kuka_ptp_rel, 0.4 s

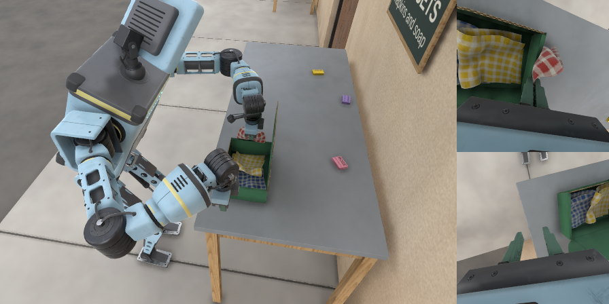R joints 119 60 -77 107 101 -95 48, 485 -290 188, 0 18 -98, -1 98 18, 40. L joints 118 20 -90 91 85 -103 71, 522 111 109, 0 24 -97, -2 97 24, 2. Torso joints 387. Base. Camera 601 -836 973, -13 69 -71, 98 18 0

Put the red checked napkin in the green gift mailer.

L: PTP_REL {A1 -0.03, A2 -1.57, A3 -0.50, A4 -1.36, A5 -0.21, A6 -0.64, A7 0.26}
L: GRIP(0.0)
